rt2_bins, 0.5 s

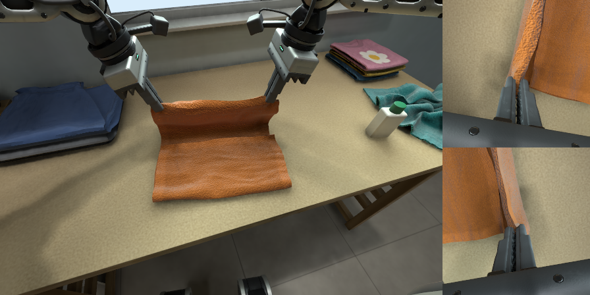R 484 -176 122, 6 21 -98, 100 0 6, 3. L 490 79 121, 6 -29 -96, -100 -1 -6, 4. Base. Head -8 50. Camera 116 -11 400, 64 -9 -77, -14 -99 0

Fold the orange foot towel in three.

0 75 128 123 127 115 128 255 78 128 124 128 119 128 248 128 128 128 128 128
